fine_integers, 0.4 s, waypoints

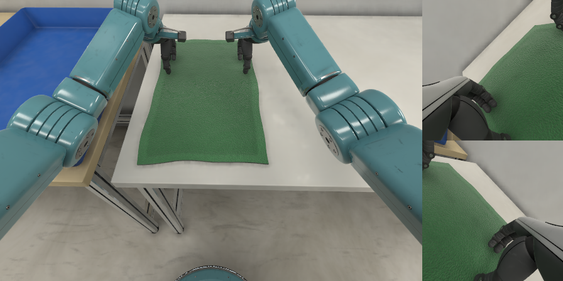R 754 -101 824, 1 0 -100, 100 8 1, 50, tips 15 14 124, 21 80 125, 4 80 125. L 751 128 825, 1 0 -100, -100 5 -1, 50, tips 15 -14 124, 21 -79 125, 4 -79 125. Base. Head 0 56. Camera 202 0 1209, 56 0 -83, 0 -100 0
75369,-10108,82406,21312,23003,111,5046,1494,1406,12427,2123,7950,12518,389,7953,12538,75093,12797,82522,-21568,22738,-138,5035,1473,-1380,12426,2063,-7905,12518,376,-7925,12536,0,0,0,13,9788

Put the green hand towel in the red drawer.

75372,-10138,81784,21319,22997,111,5010,1489,1430,12426,2126,7929,12516,388,7939,12538,75091,12787,81961,-21564,22740,-144,5105,1479,-1362,12427,2065,-7883,12516,374,-7911,12536,2,-14,0,13,9762
